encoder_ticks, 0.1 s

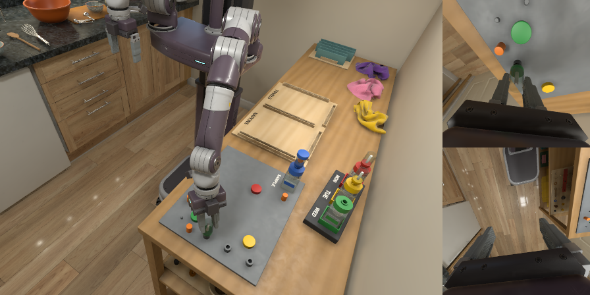R joints -13 -5 25 121 0 39 13, 326 -127 1196, 0 0 -100, 0 100 0, 94. L joints 20 73 13 53 -19 29 51, 585 414 941, 16 23 -96, -82 57 0, 30. Torso joints 889. Base. Camera 940 590 1641, -65 -31 -69, -52 85 10
1900,1993,2331,3423,2048,2493,2196,94,2271,2873,2201,2647,1833,2381,2629,30,889,0,0,2048

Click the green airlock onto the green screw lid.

1900,1992,2331,3425,2048,2492,2196,94,2278,2809,2212,2694,1839,2386,2616,17,890,0,0,2048
